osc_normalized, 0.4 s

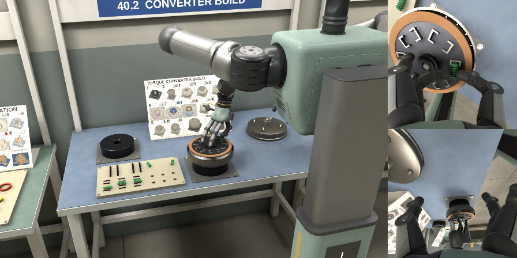R 432 -73 181, -2 34 -94, -100 0 2, 119, tips 0 -69 145, 23 103 129, 0 67 147, -23 103 129. L 422 215 106, -9 16 -98, 50 -85 -18, 10, tips 0 16 129, 23 -79 145, 0 -11 130, -23 -77 145. Base. Camera -803 591 827, 86 -19 -47, -22 -97 -2

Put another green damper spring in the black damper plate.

[0.000, -0.002, 0.000, 0.000, 0.000, 0.000, -0.88, 0.000, 0.000, 0.000, 0.000, 0.000, 0.000, 0.000, 0.000, 0.000, 0.000, 0.000, 0.000, -0.070, 0.327, 0.136, -0.031, -0.024, 0.246, 0.67, 0.000, 0.024, 0.002, 0.000, -0.109, -0.064, 0.000, -0.030, -0.001, 0.000, -0.107, -0.057, 0.000, 0.000, 0.000]
